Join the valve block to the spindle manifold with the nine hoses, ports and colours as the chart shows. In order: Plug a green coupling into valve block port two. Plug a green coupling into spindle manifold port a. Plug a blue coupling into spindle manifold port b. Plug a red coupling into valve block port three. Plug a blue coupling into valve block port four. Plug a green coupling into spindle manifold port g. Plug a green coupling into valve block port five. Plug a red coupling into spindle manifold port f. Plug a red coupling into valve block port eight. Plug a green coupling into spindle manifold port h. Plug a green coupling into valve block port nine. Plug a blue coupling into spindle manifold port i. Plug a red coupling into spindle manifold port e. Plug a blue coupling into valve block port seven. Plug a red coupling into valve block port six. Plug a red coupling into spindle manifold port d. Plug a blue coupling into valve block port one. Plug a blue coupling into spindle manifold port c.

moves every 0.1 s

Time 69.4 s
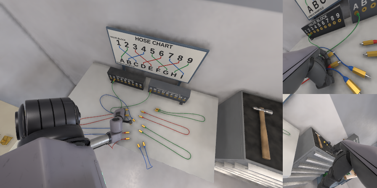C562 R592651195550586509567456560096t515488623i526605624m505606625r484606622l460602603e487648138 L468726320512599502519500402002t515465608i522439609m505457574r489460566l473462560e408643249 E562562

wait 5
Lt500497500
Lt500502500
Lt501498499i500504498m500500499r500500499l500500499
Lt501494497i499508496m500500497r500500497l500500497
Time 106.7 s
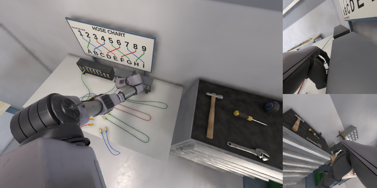C562 R591650194550586509567456559096t515488623i526605624m505606625r484606622l460602603e486646138 L454713385477595520597523499000t515464608i522445610m505454562r488457556l472460551e451643310 E562562

Lt503489494i499512492
Lt504488494i499514491
Lt504487494
L504497506t505485492i499516489m500501501
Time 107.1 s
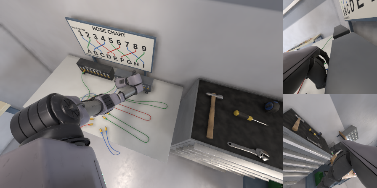C562 R591650194550586509567456559096t515488623i526605624m505606625r484606622l460602603e486646138 L454713385477595520597524499000t515464608i522445610m505454562r488457556l472460551e451643311 E562562

L505497507t505481489i499519486
L506497509i498520485
L507496511
L509495514
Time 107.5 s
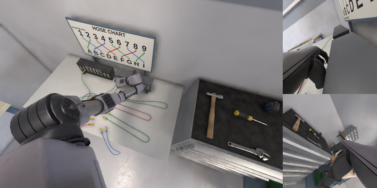C562 R591650194549587508567456559096t515488623i526605624m505606625r484606622l460602603e486646138 L454713386477595520597524499000t514463608i522445610m505455563r488457556l472460551e453643311 E562562

L511495516
L510496515
L511495516
L511495517
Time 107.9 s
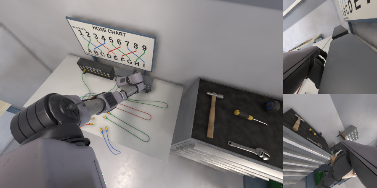C563 R597652194549587509567456560096t515488623i526605624m505606625r484606622l460602603e493648137 L459715386476595519597524501000t514463608i522444610m505455563r488457556l472460551e460644312 E562562

hold
Lt506482489
hold
hold
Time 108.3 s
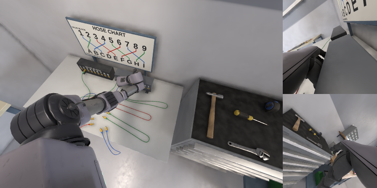C563 R597652194549587509567456560096t515488623i526605624m505606625r484606622l460602603e493648137 L459715387476595519597524500000t508462607i522444610m505455563r488457556l472460551e461643312 E562562

L508497509
L506498505
L504499501
L502501497
